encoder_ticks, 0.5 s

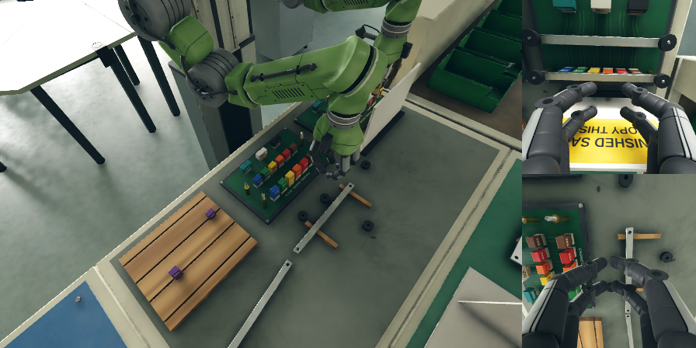R joints -13 -16 42 90 111 158 125, 423 -117 972, 0 -1 -100, 100 -1 0, 3, tips 18 -9 147, 18 9 147, -18 9 147, -18 -9 147. L joints -5 -46 71 86 57 -144 -28, 362 175 986, 0 0 -100, 0 100 0, 32, tips 18 24 147, 18 -24 147, -18 -24 147, -18 24 147. Torso joints 829. Base. Camera 591 -472 1492, -43 37 -82, 72 69 -7
1895,1870,2531,3069,3306,3850,3468,3,18,-9,147,18,9,147,-18,9,147,-18,-9,147,1995,1526,2856,3024,2697,407,1725,32,18,24,147,18,-24,147,-18,-24,147,-18,24,147,829,0,0,2048

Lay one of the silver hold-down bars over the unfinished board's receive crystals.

2009,2004,2333,3044,3487,3631,3513,25,18,-20,147,18,20,147,-18,20,147,-18,-20,147,1995,1526,2856,3025,2697,407,1725,31,18,24,146,18,-24,146,-18,-24,146,-18,24,146,829,0,0,2048
